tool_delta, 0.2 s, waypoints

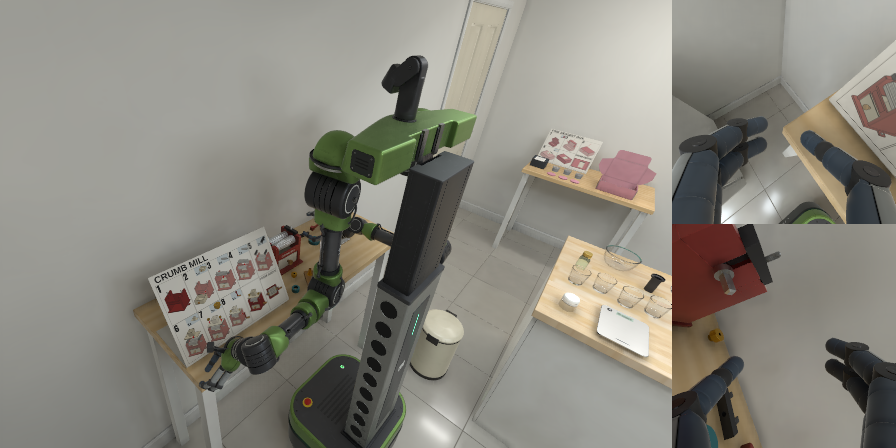R -34 853 1323, -94 -7 34, 15 -96 23, 81, tips 0 -50 146, 12 49 146, -12 49 147. L -266 935 603, -63 77 -12, -19 0 98, 32, tips 0 25 145, 12 -24 146, -12 -24 147. Base. Camera 981, 6 53 84, 99 -11 0

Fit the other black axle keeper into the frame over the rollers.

R487491498499487519501t500500500i500500500m500501500 L500500500500500500499t500500500i500500500m500500500 B500500500
